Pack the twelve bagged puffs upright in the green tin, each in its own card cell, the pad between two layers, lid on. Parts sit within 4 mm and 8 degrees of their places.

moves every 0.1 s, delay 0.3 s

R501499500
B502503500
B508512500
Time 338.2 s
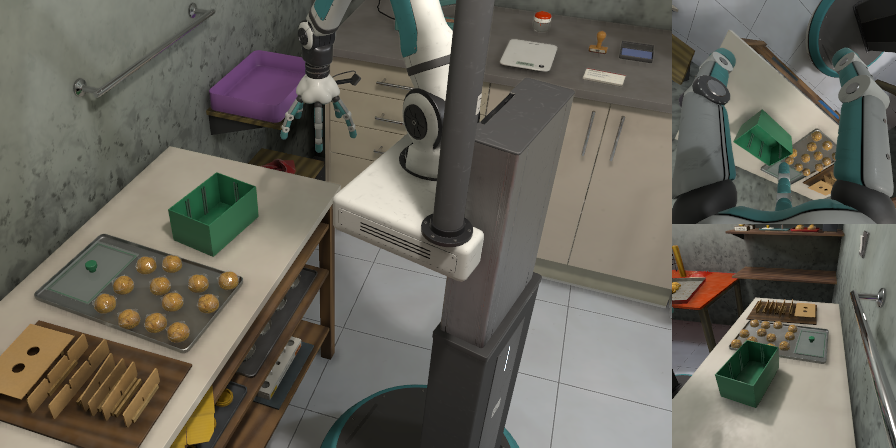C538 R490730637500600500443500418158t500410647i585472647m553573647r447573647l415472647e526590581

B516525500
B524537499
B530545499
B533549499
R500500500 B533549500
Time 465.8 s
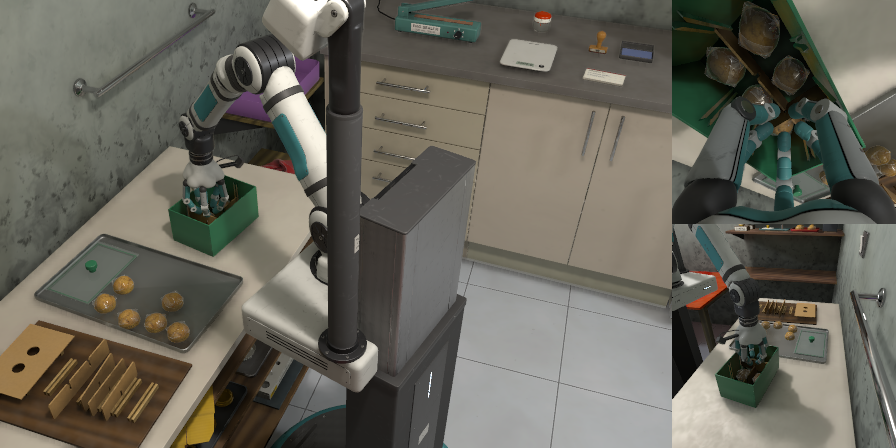C538 R415785627499600498448498415027t500478647i521494647m513517647r488518647l479493647e466654570

Rt500501499i498501499m499499499r501499499l502500499
Rt500499501i503499502m501502502r499502502l498499502
Rl496499502
Ri503499501
R501499501
R502500505501500500500
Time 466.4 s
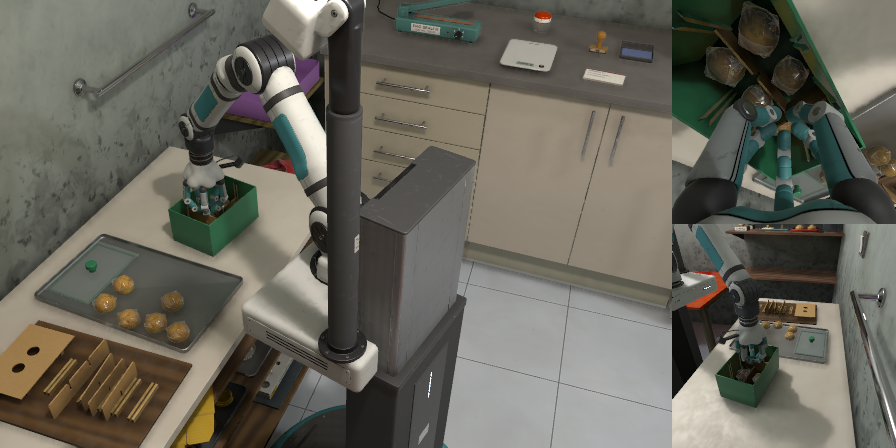C538 R415785627499600498448498415022t500481646i518494646m511515646r489516646l482494646e466654570

R504502507502499499500
R503505505
R502507502
R502509500
R502512499m501501500
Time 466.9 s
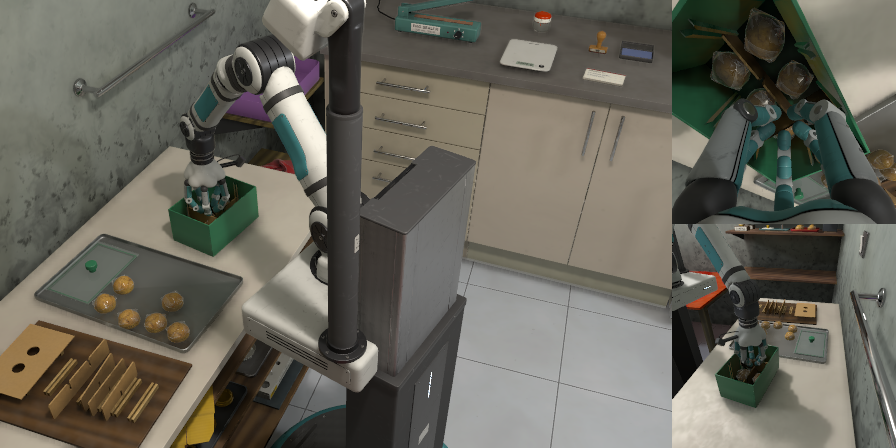C538 R416786630500600500449500414023t500481647i519494646m511515647r489516647l481494646e465655571

R501513499
R501513499m502502501
R502511499m502503502r499502501
R502510499m502503502
Rr498502502
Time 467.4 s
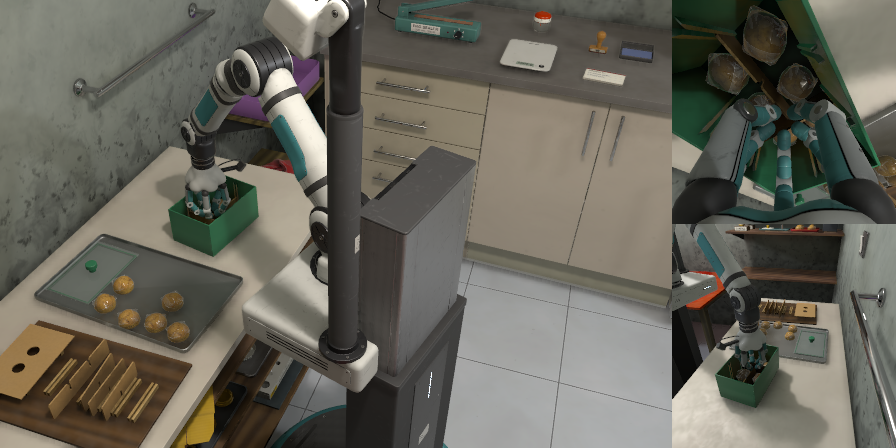C538 R416790630500600500449500414021t500480647i519494646m510514645r489515646l481494646e464658573

Rm503504502r498502502
R502502499
R502501499t500498501r497502502
Rm502503502
R501501499t500498501r497502502
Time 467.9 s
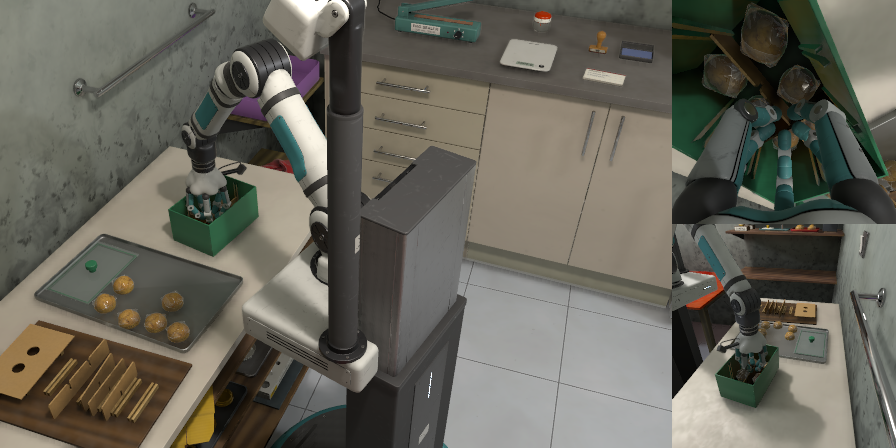C538 R416792630500600500449500414022t500482646i519494646m511515646r490515646l481494646e463658574

Rt500498501r496502502
hold
hold
R501495499t500496500i502499500m503504501r495504501l498499500
R501486499t500493500i504499500m505506501r493506501l496499500
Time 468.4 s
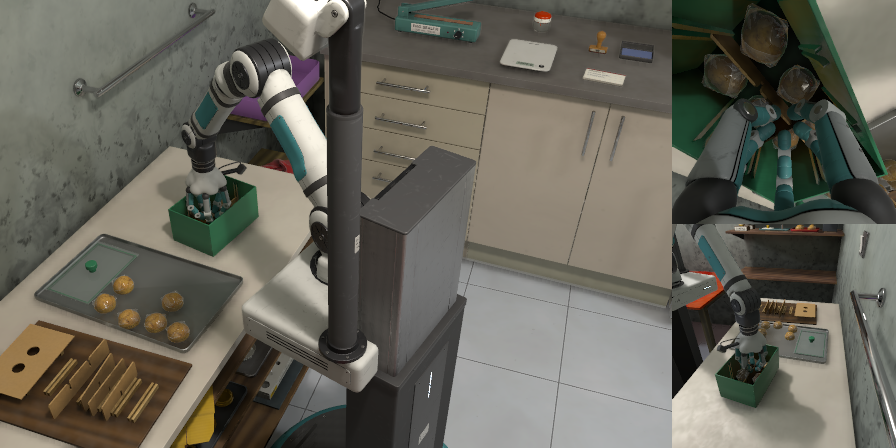C538 R416791630500600500449500414024t500480647i519494646m512517647r489516647l481494646e464658574

R501473499t500496500m503503500r497504500
R501463499t500499500m500500499r500501499
R501466499500501500500t500501500r502499499
R501474499500502500500
R500482497500503500500
R499486492500504500500
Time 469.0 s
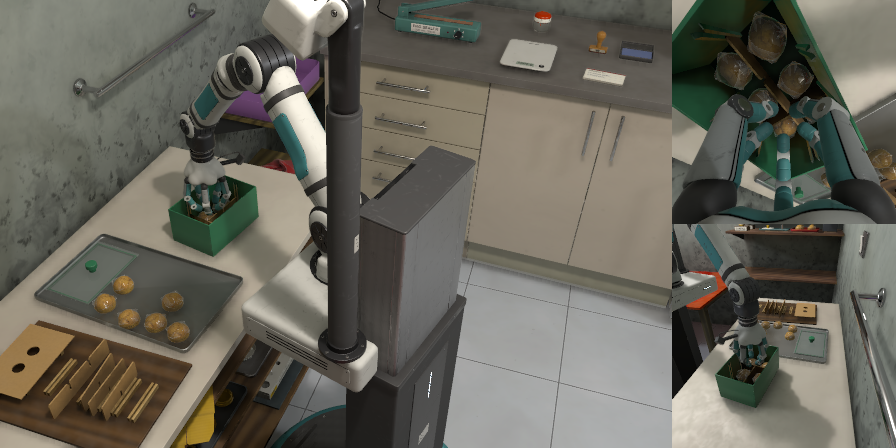C538 R416779630500600500449500414035t500475647i523493646m515521647r484520647l478493646e468652569

R497490478500507501500
R495492463500511502500
R494496453500513502500
R492498449500513502500
R492499448500512502500
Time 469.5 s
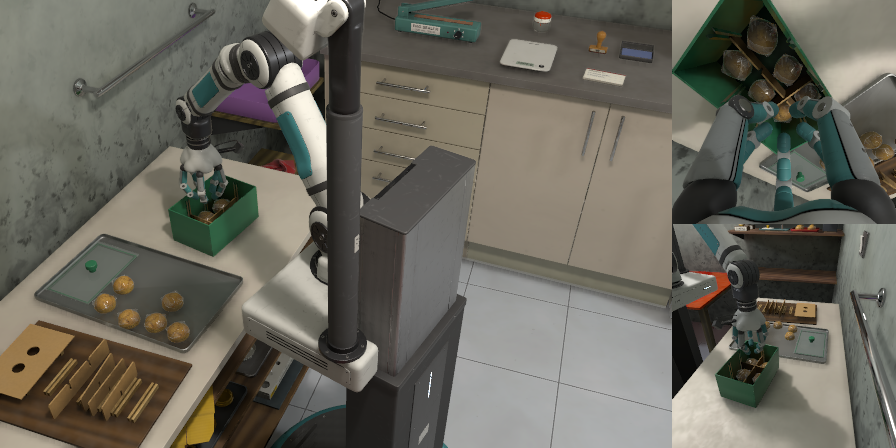C538 R414772623499600500441500420033t500476647i523493646m515520647r485520647l477493646e471646561

R492499448500512502500
R493500448500513502500
R492500448499513502500
R492499448499513502500
R492499448499513502500
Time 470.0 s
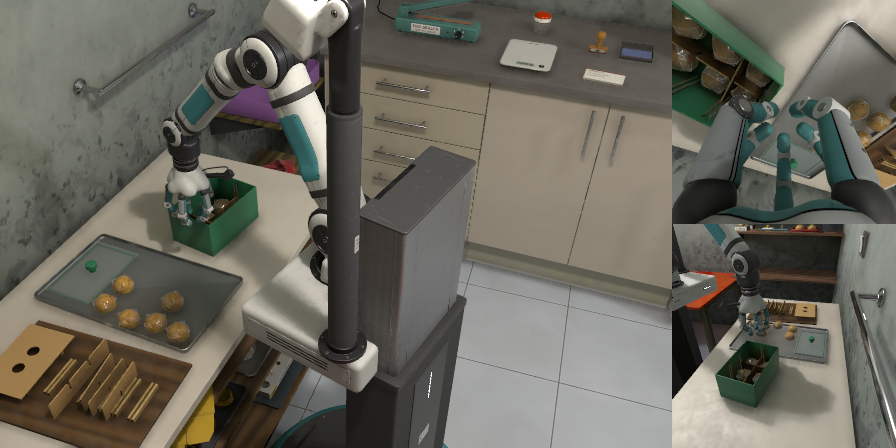C538 R409771595496600502423498436033t500476647i523493646m515520647r485520647l477493646e473640547

R493499448499513502500
R493500448499513503500
R493499448499513503500
R493499448498513503500
R492499449498512502500
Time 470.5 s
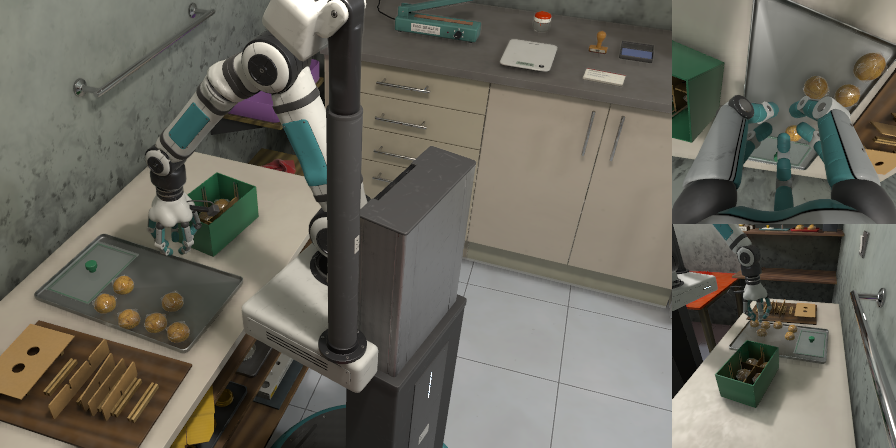C538 R404771567493600503410495456033t500476647i523493646m515520647r485520647l477493646e475636536

R492499449498512502500
R492500448498513503500
R493500448498513503500
R493500448498513503500
R492502449498513503500
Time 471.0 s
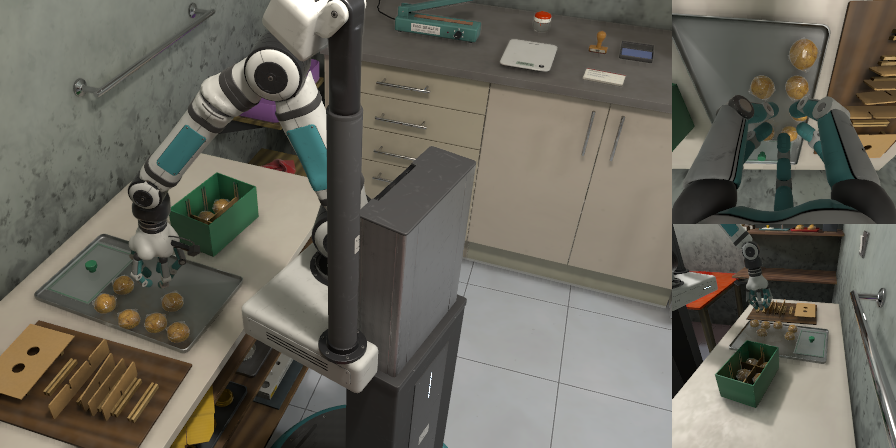C538 R399771539489599504403490479033t500476647i523493646m515520647r485520647l477493646e476636527

R492506450498513503500
R492510450498514503500
R493516451498514503500
R493521453498513503500
R494524458498512504500
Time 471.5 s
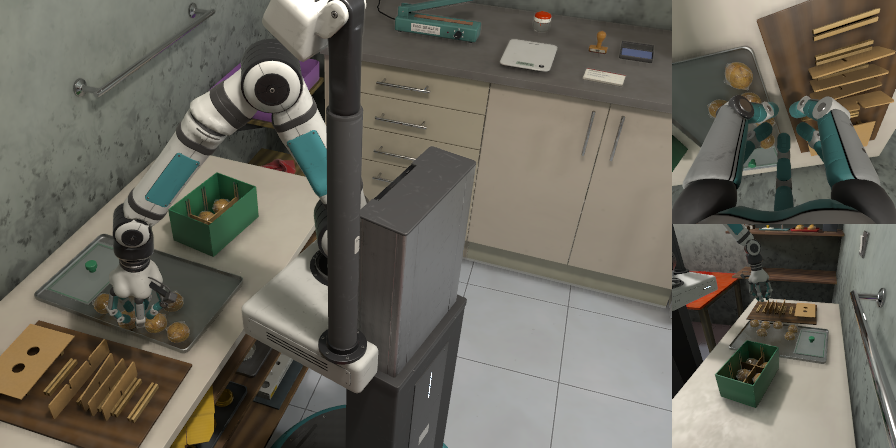C538 R393773511485599505401485503033t500476647i523493646m515520647r485520647l477493646e471638518

R495524464498511504500
R497518475498508503500
R498511485498505502500
R500505494
R501501499499501500500
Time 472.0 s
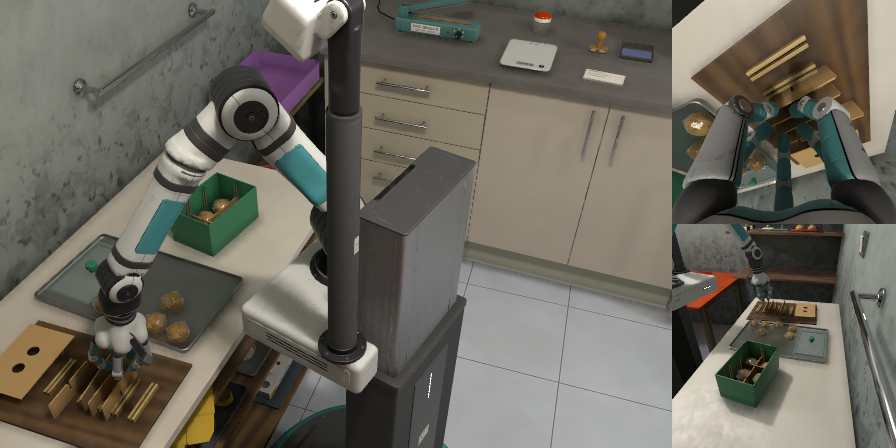C538 R389784490481598507405480524033t500476647i523493646m515520647r485520647l477493646e462644508

hold
hold
hold
hold
hold
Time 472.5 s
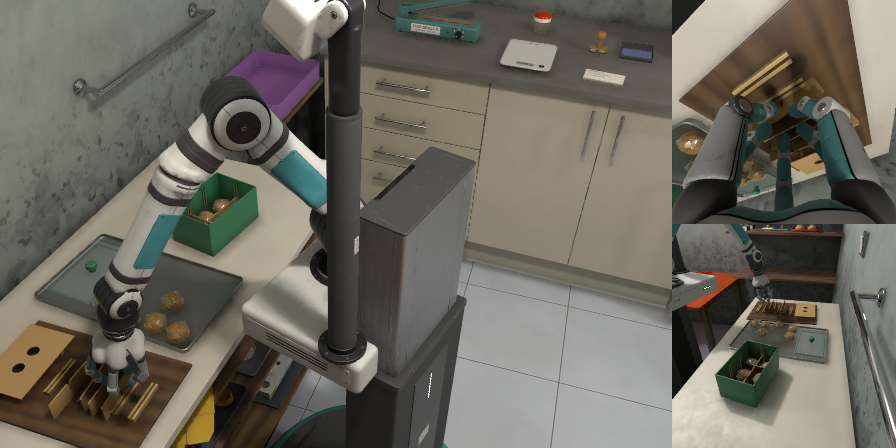C538 R389787486480598506406479529033t500476647i523493646m515520647r485520647l477493646e459646506

R500499501
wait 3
R502503501
R502508501
R501511501
R501512501
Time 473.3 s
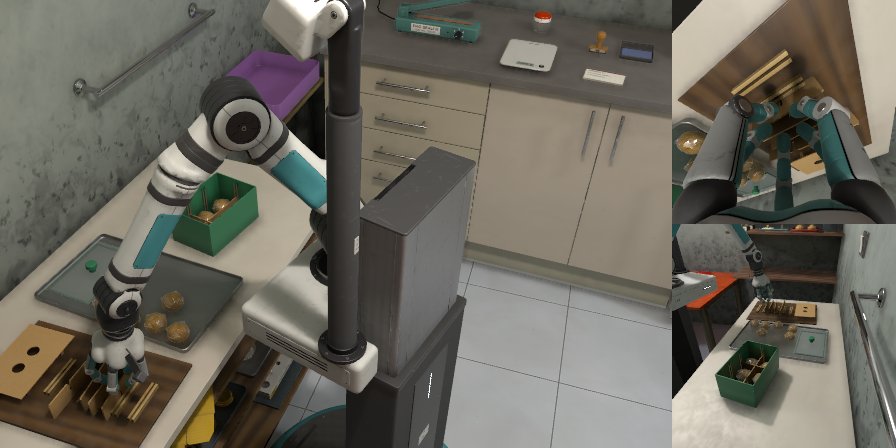C538 R389788486480598506406479529033t500476647i523493646m515520647r485520647l477493646e459646506

R503511501
R505509501
R505505500
R504503499
R503502499
